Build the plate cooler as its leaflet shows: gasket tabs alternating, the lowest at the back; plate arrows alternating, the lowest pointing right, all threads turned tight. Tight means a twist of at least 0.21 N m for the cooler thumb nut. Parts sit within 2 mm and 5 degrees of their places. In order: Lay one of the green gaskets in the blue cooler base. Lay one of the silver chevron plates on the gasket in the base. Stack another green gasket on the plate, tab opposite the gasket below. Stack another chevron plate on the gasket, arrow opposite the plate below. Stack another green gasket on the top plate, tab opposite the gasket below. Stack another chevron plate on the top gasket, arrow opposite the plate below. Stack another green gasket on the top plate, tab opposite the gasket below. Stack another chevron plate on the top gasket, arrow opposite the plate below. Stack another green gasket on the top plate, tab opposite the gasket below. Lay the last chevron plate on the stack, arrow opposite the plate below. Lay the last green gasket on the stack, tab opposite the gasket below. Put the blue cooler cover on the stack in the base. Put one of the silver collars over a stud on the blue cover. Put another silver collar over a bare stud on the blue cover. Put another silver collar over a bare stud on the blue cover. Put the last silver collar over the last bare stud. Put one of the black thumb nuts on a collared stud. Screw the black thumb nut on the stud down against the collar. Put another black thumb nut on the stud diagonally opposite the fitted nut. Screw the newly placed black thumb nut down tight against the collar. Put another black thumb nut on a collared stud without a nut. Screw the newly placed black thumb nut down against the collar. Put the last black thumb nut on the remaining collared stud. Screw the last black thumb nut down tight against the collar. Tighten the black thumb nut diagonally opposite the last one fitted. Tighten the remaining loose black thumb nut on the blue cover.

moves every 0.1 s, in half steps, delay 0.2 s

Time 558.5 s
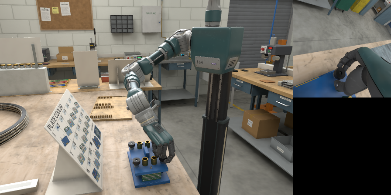C518 R516614419497600501584503446026t515526625i524568626m506567625r490540565l478539558e487554510

R500498503499560501500t501521493i499491497m499493497r500500497l501501498
R500500503497572500500t503530488i498485495m499488494e474498546
R503498500499554499500t504527490i498484495r500500497l501500497
R504496499499526499500i497484495m500487495r500500497l501500497
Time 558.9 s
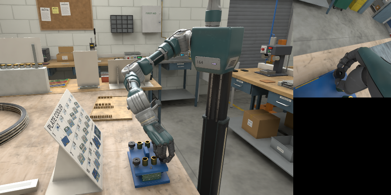C518 R516614419497600501574503433021t513530624i524567625m506565624r490540565l479539558e487554511

Rt509525491r500500497
Rt510524491i497487496m500489496r500500497l500500498
Rt510521493i497489497m499491497r500500497l500500498
R501496499501522501500t510519494i498490497m499492497l500500498
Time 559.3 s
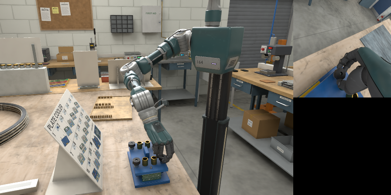C518 R517614419498600500561502421019t510531623i525565625m506564624r490540561l479539555e484554515

R503496500500554500500t510517495i498490497r500501497l500501498
R504496502499554501500t510516495i498491497m500494497l500501498
R504496502497530500500t511515496i497492498m500494498
R504496502500510500500t512513496m500494498r499501499l500501499
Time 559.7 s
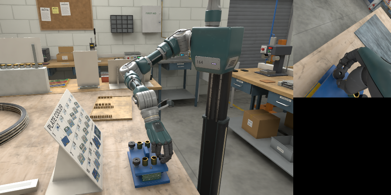C518 R516614419497600501542502409018t510531623i525565625m506564624r490541558l479540553e484554517

Rt513513496
Rt513512497i498492498m500495498r500501499l500501499
R506498503500520500500r500502499
R506500503500550500500
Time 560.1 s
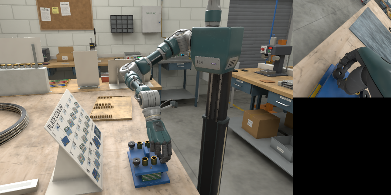C518 R516614419497600500535501406019t509531623i524566625m506564624r490542557l478541551e483555518

R506498503500552500500
R506498503500530500500m500497499
R510498502t512509497i498490497
Rt512507498i498492498m500501501
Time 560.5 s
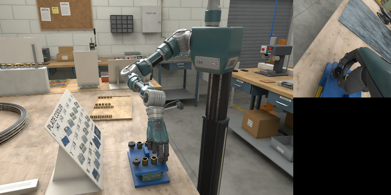C518 R515614419497600500509501400016t510533623i524567626m506561623r490543556l478542551e485558520

Rt510506499i498493498
Rt505503500i499497499
Rt500501500i501500500m500499499
Rt500499500i501501500m500500499
Rt501499500i500502500m500502499
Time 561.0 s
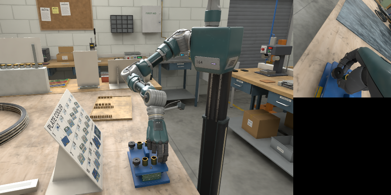C518 R516614419497600500508500400017t509532623i524567625m506562624r490543556l478542551e485559520

Rt502498500i500502500m500503500
Rt502497500i500503500m500503500
Rt505492500i500504500m500508501r500499502l500499501
Rt508491501i500502500m500508502r500498506l501498505
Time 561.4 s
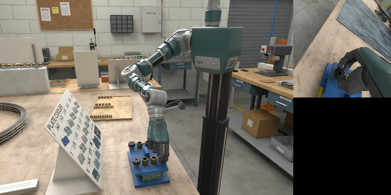C518 R516614419497600500508500400022t507530623i524569626m506564623r490543556l478542551e485559519

Rt507492501i499501500m500505502r500498504l500499504
Rt503497501r500497504l500500505
R501482504t500501500r500498504l500499504
R501452510t500501500l501499504
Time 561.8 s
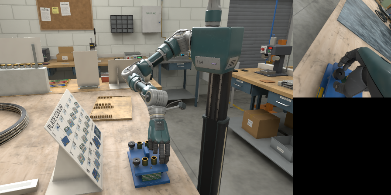C518 R517614419497600500508501400036t515520624i524572626m506572625r490541561l478540555e485559519

R498438530m500501500
R491450558r500501501
R485472580499500499500r500501501
R483488590r500501501
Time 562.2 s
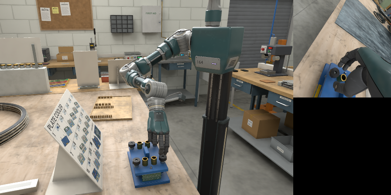C518 R516605423497600500508500400036t515521624i523572626m506572626r490539564l479539559e483556521

R483502593499500499500e479488594
R483512593r500500501e483484596
R489514570500500497500
R498508532
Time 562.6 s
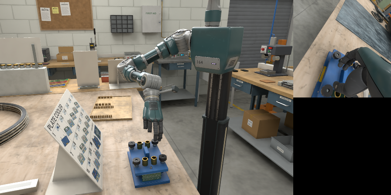C518 R512603442498600499508499400036t515521624i523572626m506573626r490540565l479539559e477554539

hold
R503500497
R503500500501500501500
R501514501503500503500
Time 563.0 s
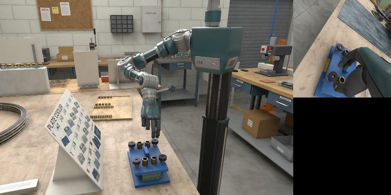C518 R511605448500600498508499400036t515521624i523572626m506573626r490540566l479539559e476552549

R503534500504502504500i500499500m500499500
R503546500t500503500i500498500m500498500
R504542499t500510498i500494499m500494498r500501498l500500499
R503528500t500503499i500498499m500498499r500501500l500500501
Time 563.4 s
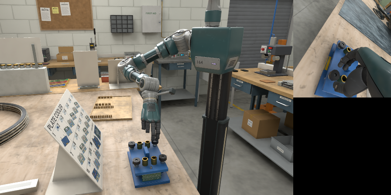C518 R510609449498600501507501400036t515521624i523572626m506572626r490540566l479539559e477554548

R503512500t501509498i500495499m500495498r500500498l500500499
Rt500496501i500502500m500502501r500500501l500500501
Rt500497501m500501501
Rt500501500i500499500m500500501r499500500l501500500
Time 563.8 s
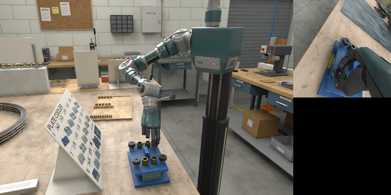C518 R510614448497600501507501400027t515527624i524568625m506568625r490540565l478539559e478556548

R503500500501480501500t500498501i500501501m500501501r500500501
R506498500501448501500m500501500e476452486
R503498500501426501500
R499496499501420501500
R501498499501420501500l500500501
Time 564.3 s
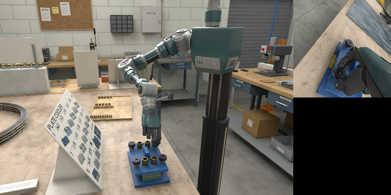C518 R511614449497600501523502403030t515524624i524570626m506569626r490540566l479539559e476552546

R504496499500418500500t500504500i500496500m500497500
R507498499501410499500t500506500i500493500m500495500
R506498497501404499500t500506499
R504498499501452499500t500503499i500496499m501500500
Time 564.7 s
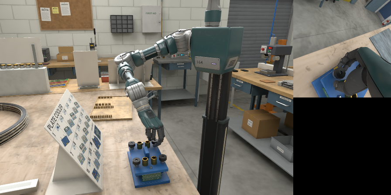C518 R510614449496600501572503431030t515524625i524570626m506569625r490540566l479539560e474545539

R503498500500520500500t501509497i499494497m500497498r500500498l500500498
R501498504499562501500t501518495i499491497m500494497r500500497
R501498504497570500500l501500497e489488546
R503498500499550499500t504521493i498487497m500491497r500500497
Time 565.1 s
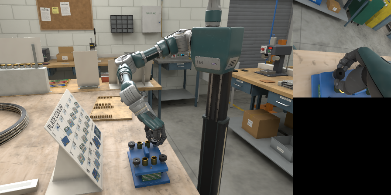C518 R510614448497600501587503451022t515529624i524567625m506565624r490540566l479539559e475546536

R504496499t505523492i498485496m500489496r500500497l501501497
Rt505524491i497484495m499488495r500500497
Rt505522492i498486495m499490496r500500497l500500498
Rt505520493i498487496m499492497r500500497l500500498
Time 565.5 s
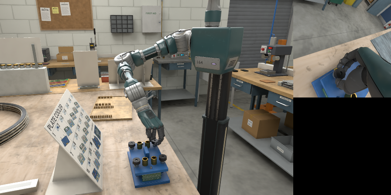C518 R510614449498600501570502429020t514531624i524566626m506565624r490540562l479539556e474545539

Rt505518494i498488496l500500498
Rt504517495i498489497m500493498r500501497l500501498
R503496500t504516495m500494498l500501498
Ri498490497
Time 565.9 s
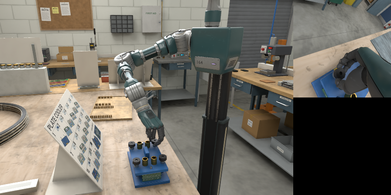C518 R510614448498600501570502429020t514530624i525566626m506564624r491540559l479540553e474545539

Rt504515496r499501499l500501499
Rt504514496m500495498
Rr499501499
R503496500499512501500t504514496r500502499
